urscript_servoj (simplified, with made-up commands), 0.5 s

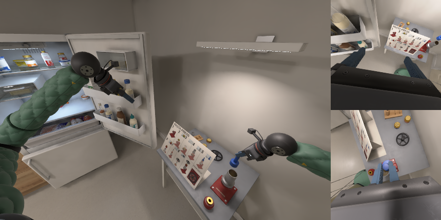R joints 39 74 -50 134 -114 65 18, 599 -309 1152, 36 29 -89, 63 -78 0, 17. L joints 49 64 -19 134 -99 94 20, 617 321 1438, 52 -28 -81, -56 -82 -8, 110. Torso joints 904. Base. Camera 148 17 1684, 83 16 -54, 19 -98 0
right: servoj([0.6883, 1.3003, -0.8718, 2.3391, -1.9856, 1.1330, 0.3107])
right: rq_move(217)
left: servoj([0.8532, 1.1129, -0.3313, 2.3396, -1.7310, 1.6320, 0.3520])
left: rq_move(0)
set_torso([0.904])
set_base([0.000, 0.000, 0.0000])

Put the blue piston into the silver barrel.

right: servoj([0.6417, 1.3470, -0.8774, 2.4133, -2.0394, 1.1052, 0.3842])
right: rq_move(254)
left: servoj([0.8541, 1.1113, -0.3334, 2.3375, -1.7328, 1.6327, 0.3510])
set_base([0.000, 0.000, -0.0001])
